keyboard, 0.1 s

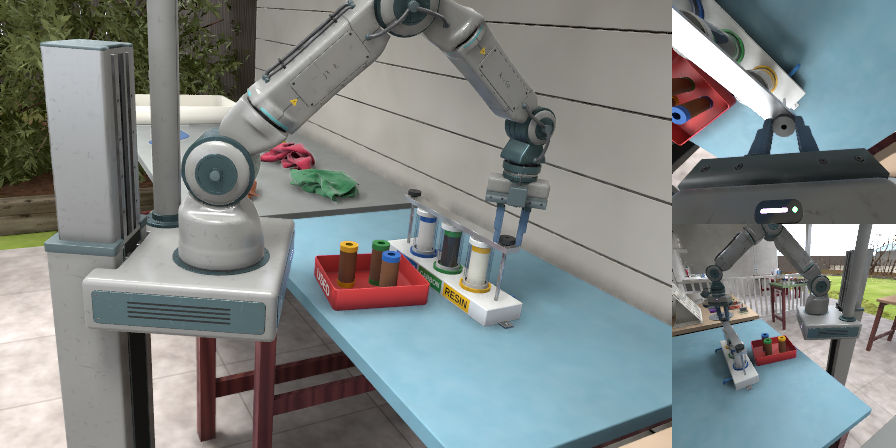R 367 380 1049, 0 100 1, 97 1 -26, 31. Base. Camera 557, 3 34 94, 100 -7 0

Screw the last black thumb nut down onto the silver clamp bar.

> e12 x4
